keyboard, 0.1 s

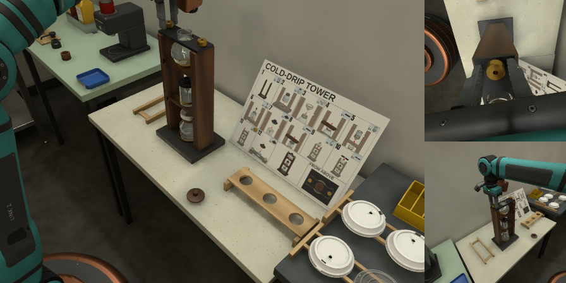R -124 402 962, 0 100 -1, 66 0 75, 34. Base. Camera 804, 0 67 75, 100 0 0

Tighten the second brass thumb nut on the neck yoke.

> q12
